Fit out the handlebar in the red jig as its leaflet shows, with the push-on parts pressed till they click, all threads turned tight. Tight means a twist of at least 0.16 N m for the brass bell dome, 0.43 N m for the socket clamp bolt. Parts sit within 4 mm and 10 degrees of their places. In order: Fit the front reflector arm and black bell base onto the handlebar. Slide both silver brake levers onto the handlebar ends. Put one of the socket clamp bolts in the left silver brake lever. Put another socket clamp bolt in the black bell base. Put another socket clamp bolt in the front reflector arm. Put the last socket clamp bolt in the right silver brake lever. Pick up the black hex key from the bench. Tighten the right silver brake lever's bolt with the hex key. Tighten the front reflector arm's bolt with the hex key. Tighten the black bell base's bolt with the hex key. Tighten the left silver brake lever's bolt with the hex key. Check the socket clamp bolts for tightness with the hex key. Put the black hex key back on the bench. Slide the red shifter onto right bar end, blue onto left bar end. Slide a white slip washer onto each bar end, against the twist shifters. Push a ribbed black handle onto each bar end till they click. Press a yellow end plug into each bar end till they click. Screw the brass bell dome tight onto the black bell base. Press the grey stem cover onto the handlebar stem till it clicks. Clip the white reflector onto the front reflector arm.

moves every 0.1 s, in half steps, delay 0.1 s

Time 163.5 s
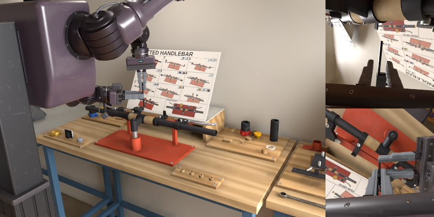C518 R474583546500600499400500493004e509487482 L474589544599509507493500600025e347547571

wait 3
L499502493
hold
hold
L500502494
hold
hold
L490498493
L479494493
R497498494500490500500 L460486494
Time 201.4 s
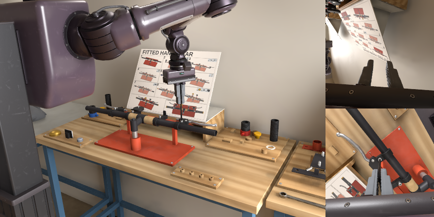C518 R510592522500600500409500458005e528500451 L411577607599508507493500600025e302523545

R499502496500476500500
R499498496500486500500
R499494496
R500488494501498499500
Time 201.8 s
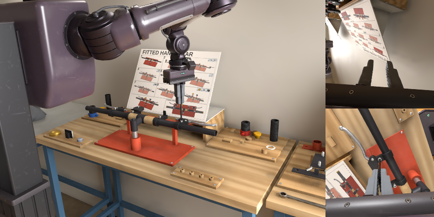C518 R509592522500600500416500446005e528499451 L411577607599508507493500600025e302523545

R500486494
R500490494
hold
hold
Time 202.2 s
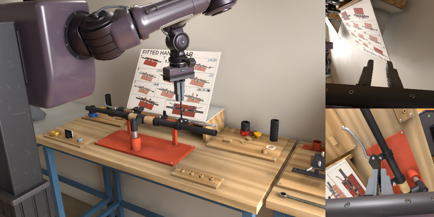C518 R509589522500600500416501446005e528498450 L411577607599508507493500600025e302523545

R499502496
R499502496500498500500
R499500496500490500500
R499496493500476500500e491492528
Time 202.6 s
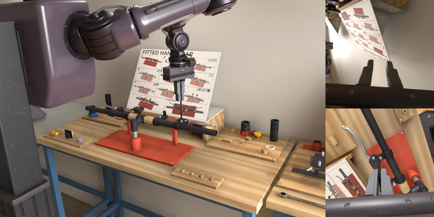C518 R509589522500600500418501443005e528498451 L411577607599508507493500600025e302523545

R497490491500452500500
R497486491500430500500
R497482491500408500500
R499480490500394500500e487478524
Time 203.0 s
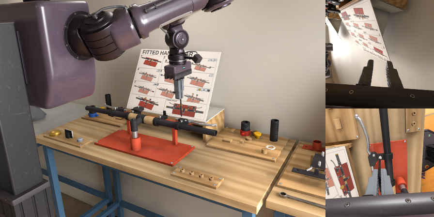C518 R509586522500600501457501410005e527495449 L411577607599508507493500600025e302523545

R496482490499386501500e486474525
R492484494500384500500e485478531
R487492498500384500500e485480537
R486498503500384500500e484482544
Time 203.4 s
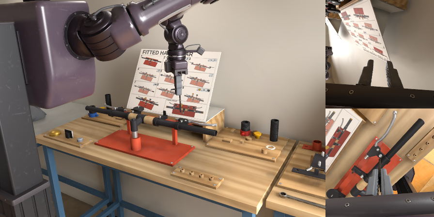C518 R507583521500600500541500409005e525489449 L411577607599508507493500600025e302523545

R484500504500382500500e482484545
R483500505500382500500e482484545
R483500505500384500500e487494544
R484502504500384500500e491502542
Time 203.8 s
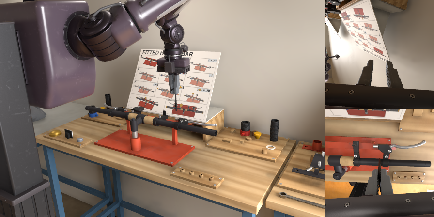C518 R504583524500600500597500475005e522486453 L411577607599508507493500600025e302523545

R484502507500384500500
R484500510500384500500e490502547
R486500511500386500500e491506545
R484502513500390500500
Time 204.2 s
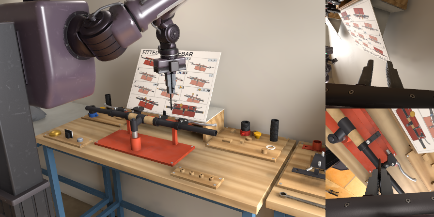C518 R501583526501600500587499550005e521485455 L411577607599508507493500600025e302523545

R484502510500400500500
R487500507500412500500e492510541
R490500504500430500500
R493502501499448501500
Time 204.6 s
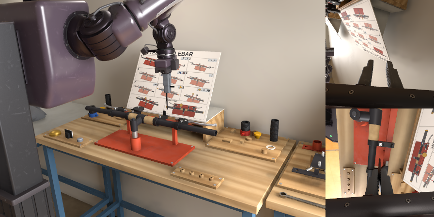C518 R498583529500600500527500596005e520485460 L411577607599508507493500600025e302523545

R496500501500464500500
R496500499500478500500
hold
R500502494500498500500
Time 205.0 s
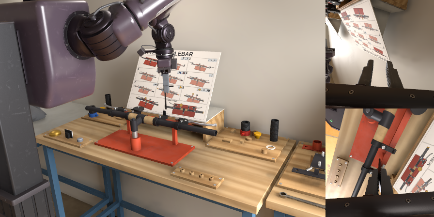C518 R497583530500600500508500600004e519484461 L411577607599508507493500600025e302523545

hold
hold
R490504501
R480510508
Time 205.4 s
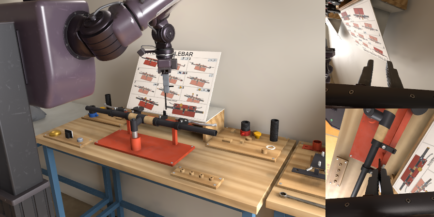C518 R497583531500600500508500600004e519484462 L411577607599508507493500600025e302523545

R472516514
R469520517501500501500
R477520511
R492518500
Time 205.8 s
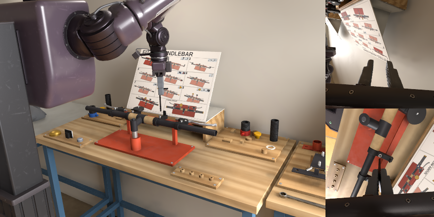C518 R491587535500600500508500600004e517485468 L411577607599508507493500600025e302523545

hold
R500504494
hold
hold
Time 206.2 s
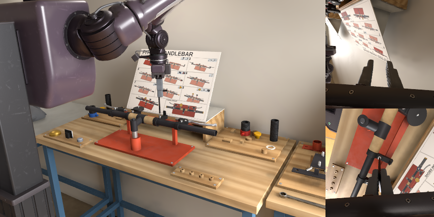C518 R491588534500600501508499600004e517486468 L412577607599508507493500600025e302523545

hold
hold
R499508493
R499514493
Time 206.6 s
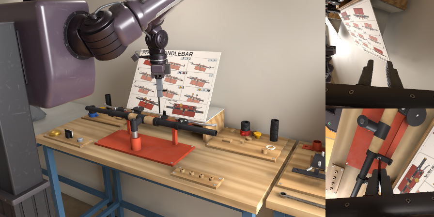C518 R491589535500600501508499600004e518486468 L411577607599508507493500600025e302523545

R500516494
R499516496
R499510496
R500504494
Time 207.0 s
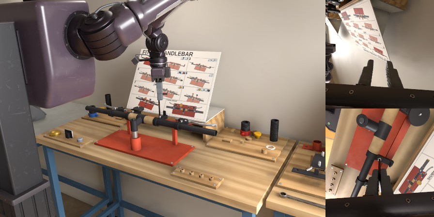C518 R491591534500600501508500600004e518488469 L411577607599508507493500600025e302523545

hold
hold
R499502493499548501500
R497502491499594501500
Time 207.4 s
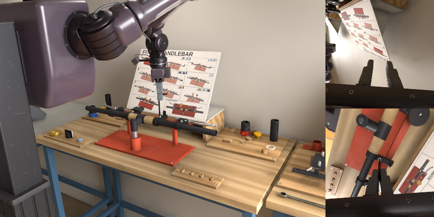C518 R491591534500600501522499598004e519489469 L411577607599508507493500600025e302523545

R496504490499610501500e501528521
R494504491499612501500
R493502490500614500500
R492502491500614500500
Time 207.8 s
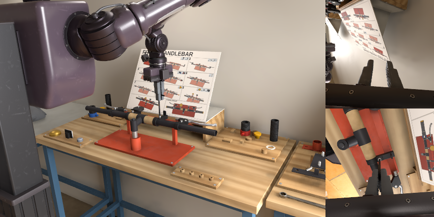C518 R490591533500600500582500557004e520492469 L411577607599508507493500600025e302523545

R492504494499614501500
R493504496499614501500e497524525
R493502496500612500500e490508527
R493502498500614500500e490502524
